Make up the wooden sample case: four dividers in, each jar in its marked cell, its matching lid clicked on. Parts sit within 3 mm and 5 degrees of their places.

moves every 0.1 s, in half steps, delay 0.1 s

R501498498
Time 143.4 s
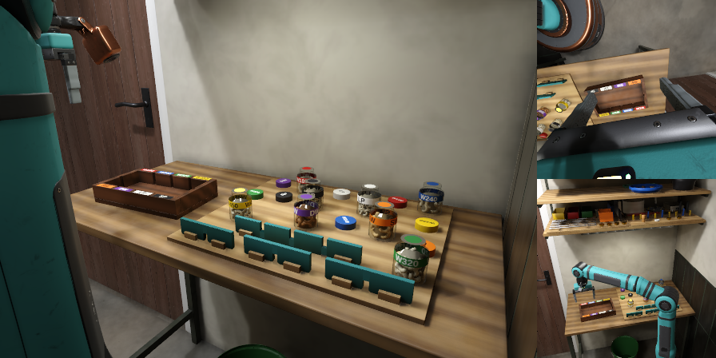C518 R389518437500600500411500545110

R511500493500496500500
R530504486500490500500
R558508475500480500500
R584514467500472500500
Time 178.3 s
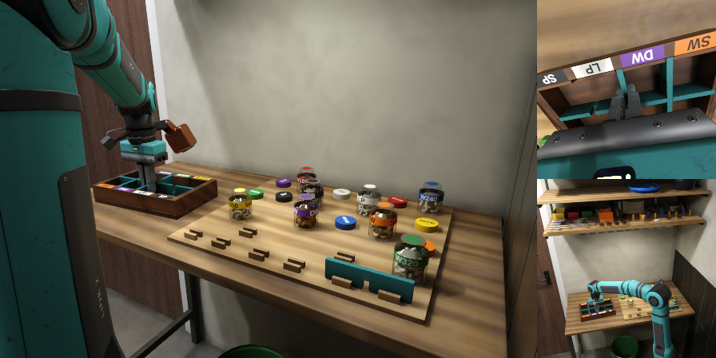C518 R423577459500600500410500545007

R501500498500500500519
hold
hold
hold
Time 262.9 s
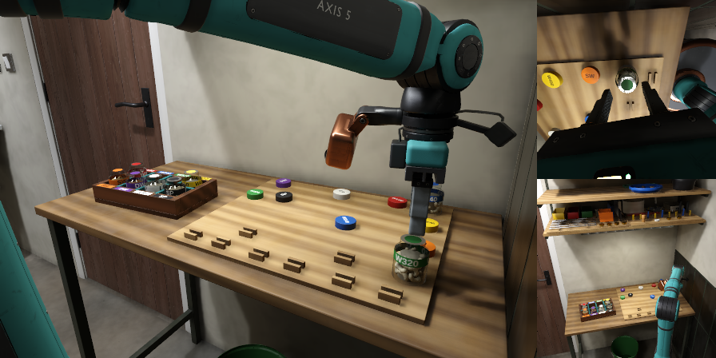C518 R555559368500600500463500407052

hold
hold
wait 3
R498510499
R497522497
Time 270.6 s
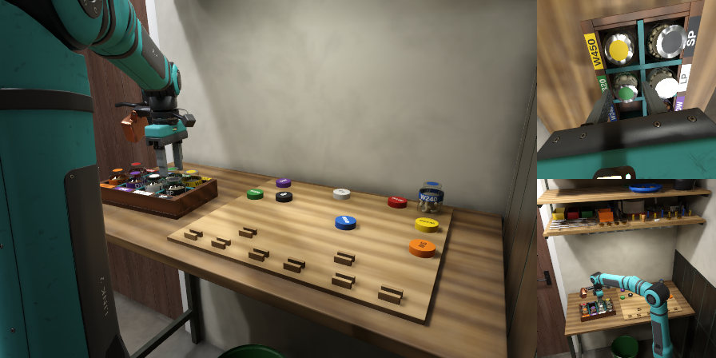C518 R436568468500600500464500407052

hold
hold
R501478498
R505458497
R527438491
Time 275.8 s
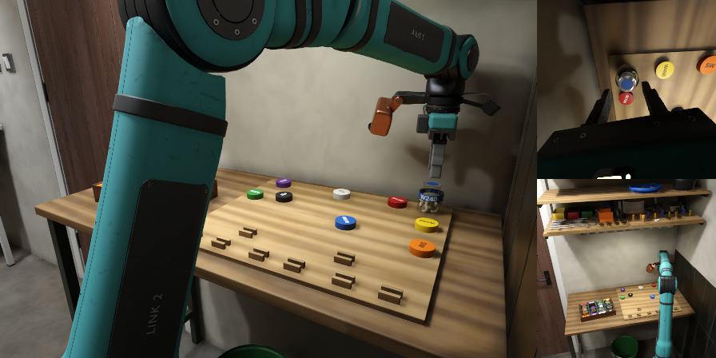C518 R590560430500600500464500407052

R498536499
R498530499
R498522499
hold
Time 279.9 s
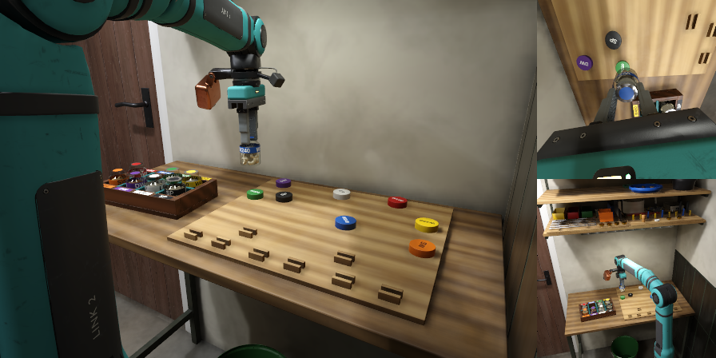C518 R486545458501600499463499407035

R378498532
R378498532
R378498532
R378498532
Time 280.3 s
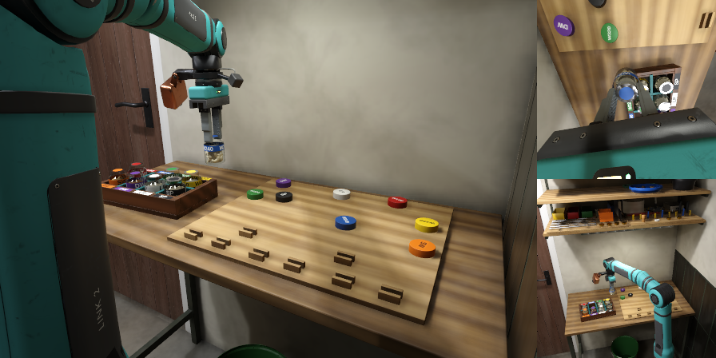C518 R463545464501600499463499407035

R378498532
R378498532
R380500530
R393506527
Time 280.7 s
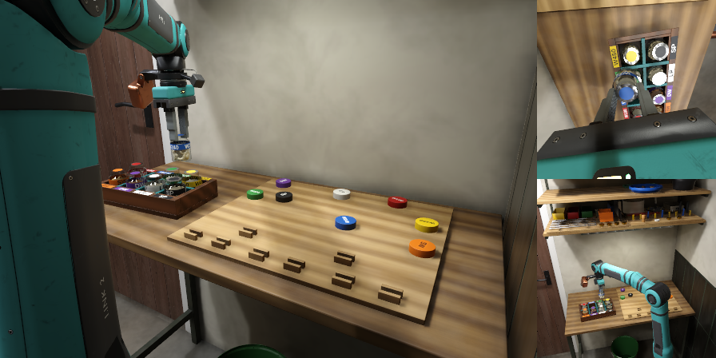C518 R440545470501600499463499407035

R411512522
R442518515
R467518508
hold
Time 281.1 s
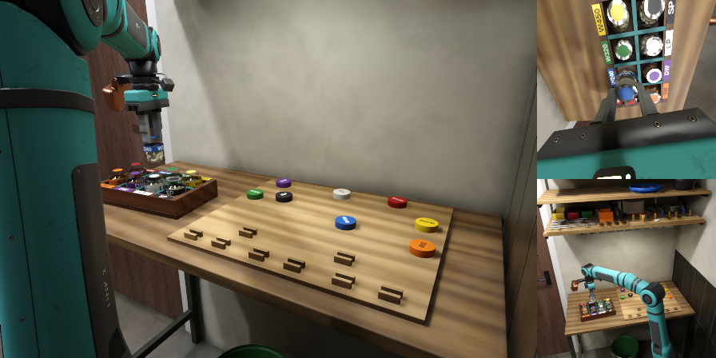C518 R423548474500600499463499407035

hold
R500498498
hold
hold
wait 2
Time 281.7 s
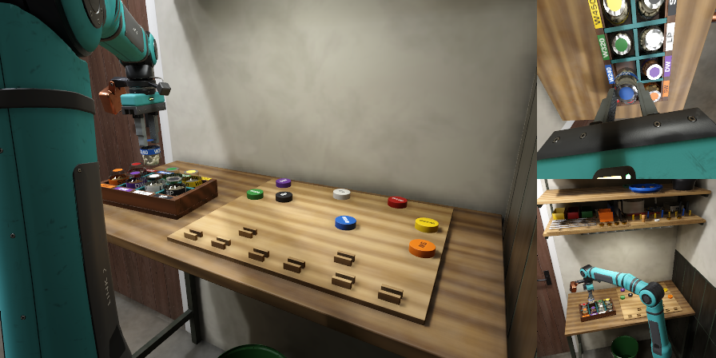C518 R421550475500600499463499407035

R505498497
hold
hold
R501496496
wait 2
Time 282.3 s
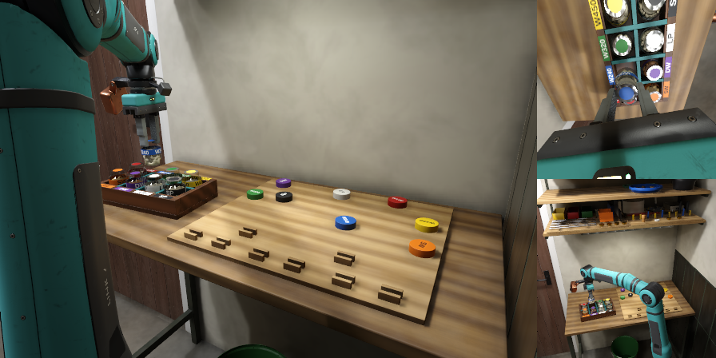C518 R422550475500600499463499407035

hold
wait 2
R501510498
R501526498502500500500
R502550500
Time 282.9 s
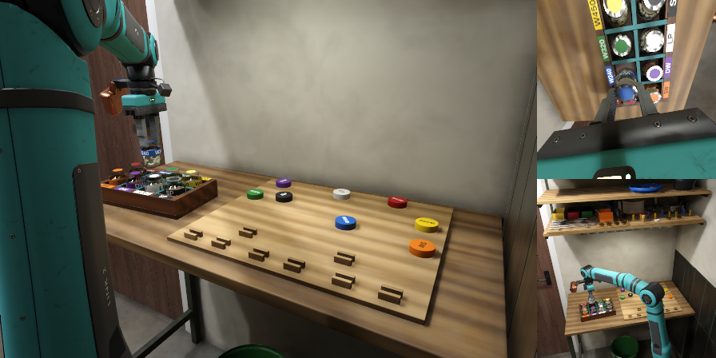C518 R422551475500600499463499407035

R500562498
R500566498
R501558498
R501540498
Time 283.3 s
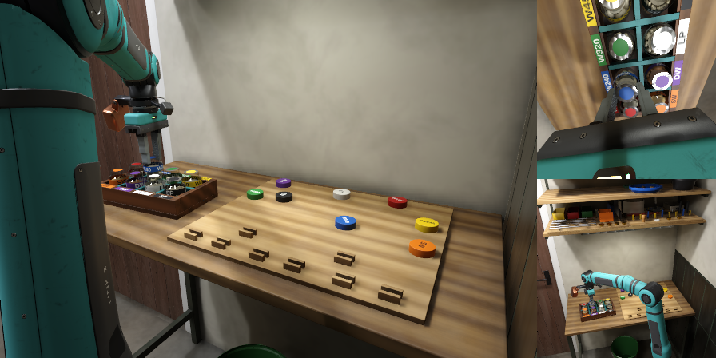C518 R422563475500600500463500407035

R501524498500500500518
R501510496
hold
R500498498
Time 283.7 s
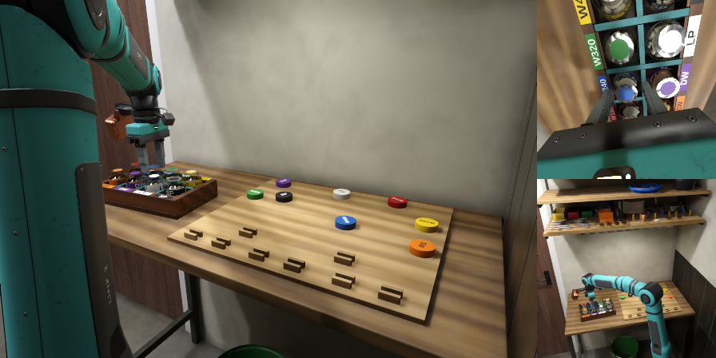C518 R422568475500600500463500407053

hold
hold
hold
R501476498
R507456496
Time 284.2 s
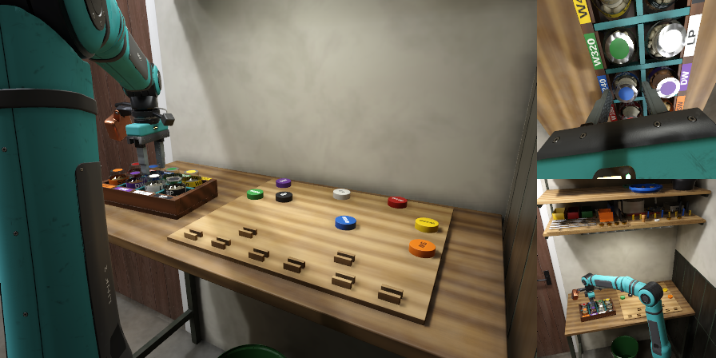C518 R422568475500600500463500407053

R531442490
R560444483
R591458477
R613476472500500500503
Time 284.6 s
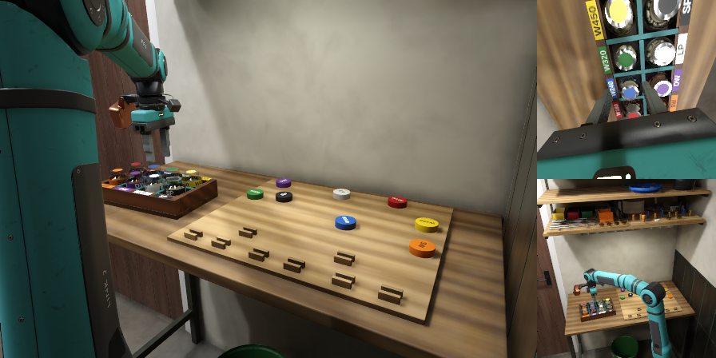C518 R429558473500600500463500407053

R624490469
R626496469
R626498467
R626498467
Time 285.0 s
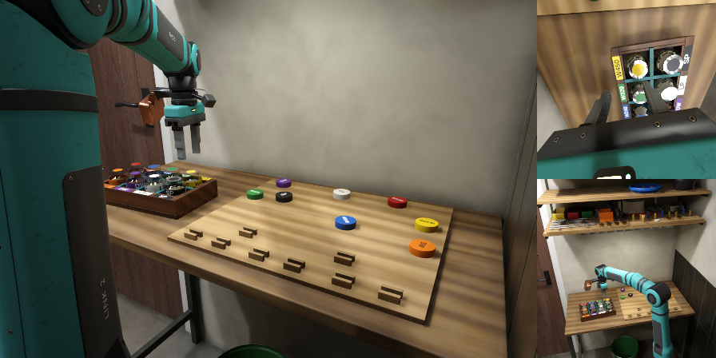C518 R451556468499600500464500407056

R626504467
R624510469
R622522469
R614536471
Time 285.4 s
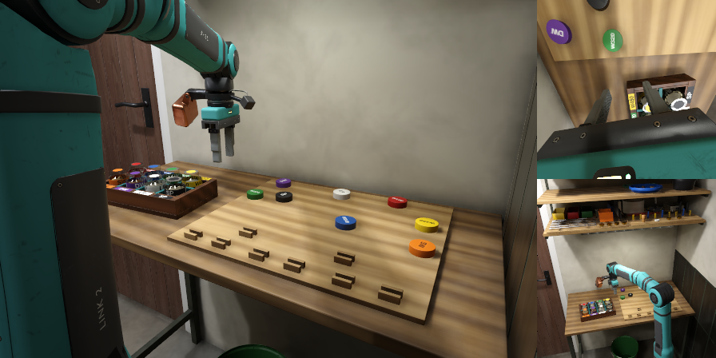C518 R474558463499600500463500407056

R591554475
R562562483
R533554492
R514538497
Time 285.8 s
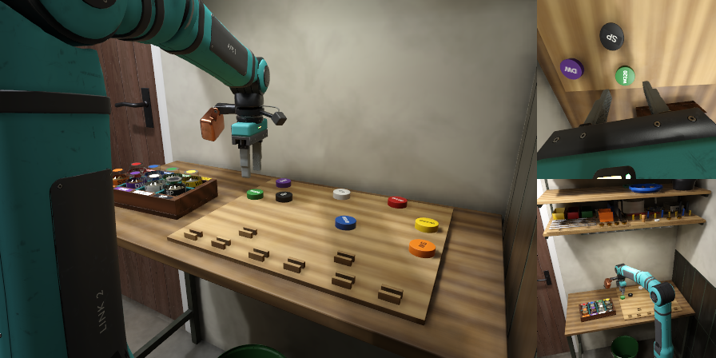C518 R490568459499600500463500407056

R503520497
hold
hold
hold
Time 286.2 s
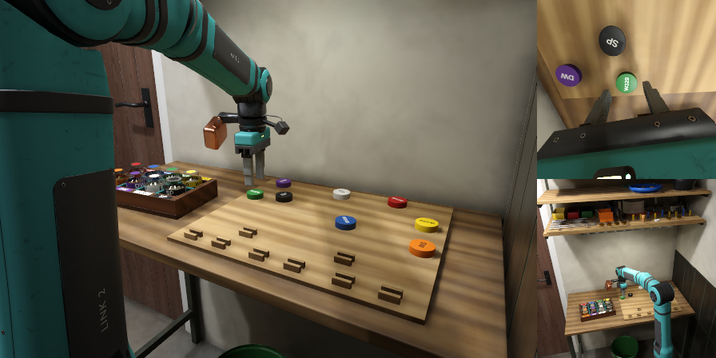C518 R491572459500600500463500407056

R500498498
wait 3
R500510498
R498522499
R498536499
R500540498
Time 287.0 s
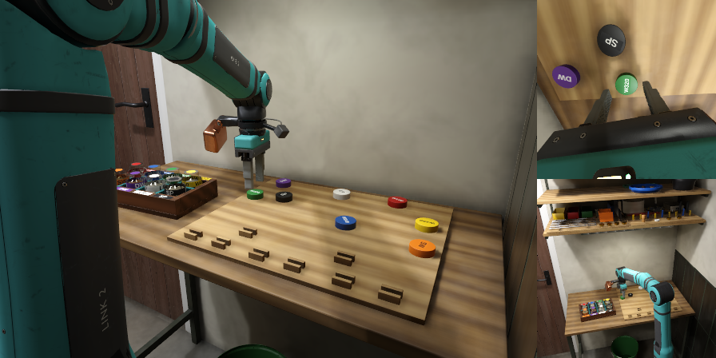C518 R491574459500600500463500407056

R500534498
R500522498
R500510498502500500500
hold
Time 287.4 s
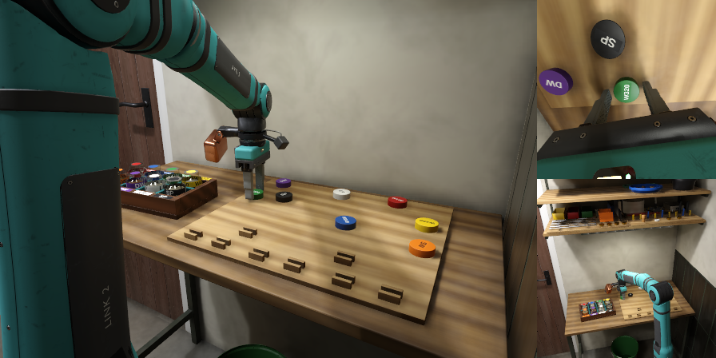C518 R491581459500600500463500407056

hold
R500498498500500500460
R500498498500500500460
R500498498500500500460
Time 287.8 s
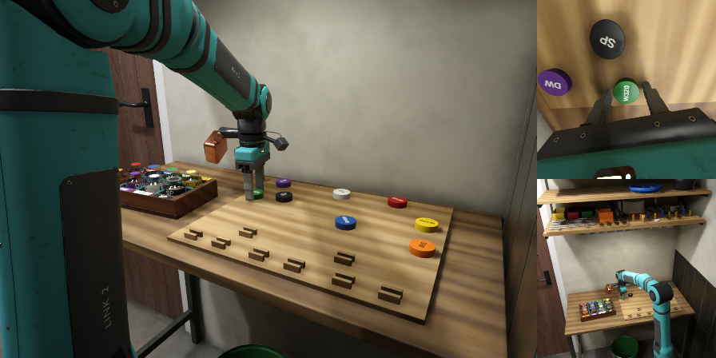C518 R491581459500600500463500407044

R501498498500500500490
R501498498500500500490
R500498498500500500490
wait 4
R501478498
R500454498
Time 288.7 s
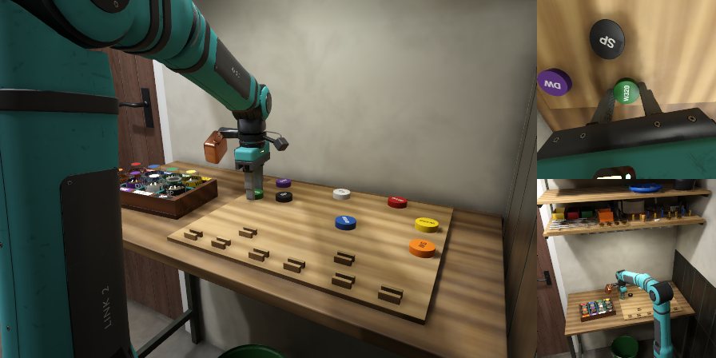C518 R491581459500600500463500407041

R492420500
R480398503
R456390507
R432396509
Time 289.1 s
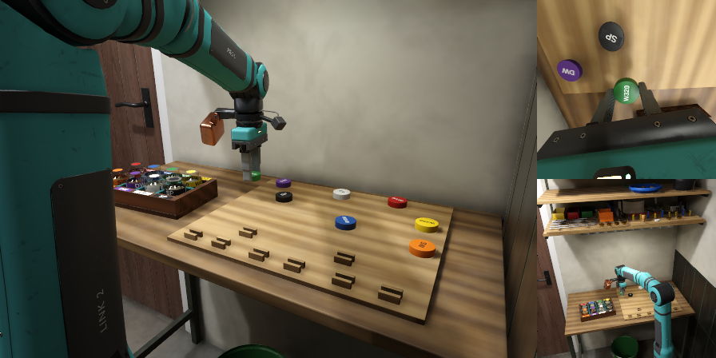C518 R488566459500600500463500407041

R408418513
R393438516
R383460519
R377472518
